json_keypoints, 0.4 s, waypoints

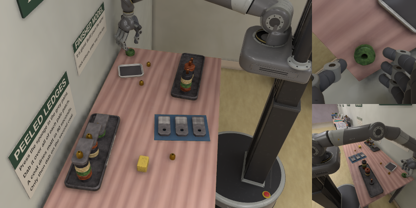R 795 -135 78, 0 0 -100, 52 86 0, 68, tips 0 -46 176, 30 44 178, 0 45 178, -30 44 178. Base. Camera 183 1253 1027, 22 -69 -69, -95 -32 2
{"arm": {"points": [794.9, -135.8, 197.5, 771.9, -173.1, 77.5, 817.2, -97.8, 77.6], "thumb": [0.0, -46.4, 175.8], "index": [30.3, 44.3, 178.1], "middle": [0.0, 44.8, 178.5], "ring": [-30.3, 43.9, 177.6]}, "base": [0.0, 0.0, 0.000]}

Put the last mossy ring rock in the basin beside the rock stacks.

{"arm": {"points": [793.5, -135.3, 148.0, 771.1, -172.7, 27.8, 816.5, -97.2, 28.1], "thumb": [0.0, -47.3, 175.9], "index": [30.3, 44.5, 178.0], "middle": [0.0, 44.4, 178.5], "ring": [-30.3, 44.3, 177.6]}}
